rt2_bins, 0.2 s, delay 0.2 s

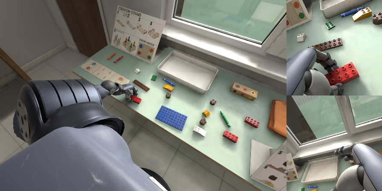R 501 -46 1235, 4 85 -53, 100 -2 3, 96, tips 15 -12 123, 21 106 124, 4 106 125, -13 107 122, -28 104 102. L 362 449 767, 10 -24 -96, -92 -38 0, 25, tips 15 -28 124, 23 -69 125, 6 -69 125, -10 -40 61, -20 -39 55. Base. Head 49 54. Camera 98 55 1455, 38 44 -81, 75 -66 0

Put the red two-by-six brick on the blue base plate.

0 128 128 128 128 128 128 0 128 128 128 128 128 128 128 128 128 128 128 128 128 128 128 128 128 132 128 128 128 227 128 128 128 128 128 128 128 128 128 128 128 128 128 127 127 128 128 128 128 128
